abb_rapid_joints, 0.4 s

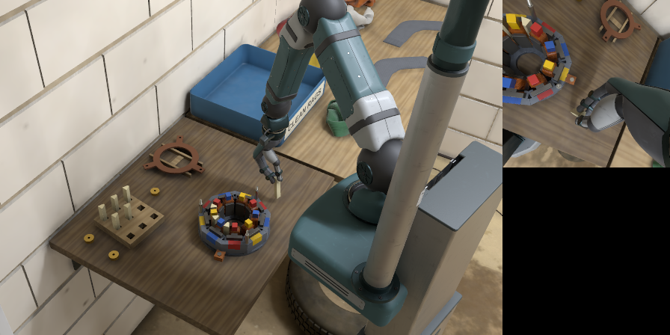R joints 18 48 115 16 -21, 422 -112 85, -60 -4 -80, 80 5 -60, 6, tips 15 34 125, 24 56 126, 6 56 126. Torso joints 789. Base. Camera -300 812 1214, 48 -55 -68, -72 -70 5
MoveAbsJ [17.6,48.4,115.1,16.4,-21.3], vmax, fine, tool0;
g_MoveTo 6.2;
Set_thumb [14.9,34.4,124.7];
Set_index [24.3,55.6,125.9];
Set_middle [5.8,55.6,125.6];
Set_torso [788.6];
Set_base [0.0,0.0,0.0];

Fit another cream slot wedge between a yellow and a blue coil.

MoveAbsJ [11.7,37.5,123.5,18.7,-17.8], vmax, fine, tool0;
g_MoveTo 0.0;
Set_thumb [15.8,39.1,123.6];
Set_index [23.5,53.3,125.0];
Set_middle [6.2,54.5,124.9];
Set_base [-0.1,0.0,0.0];
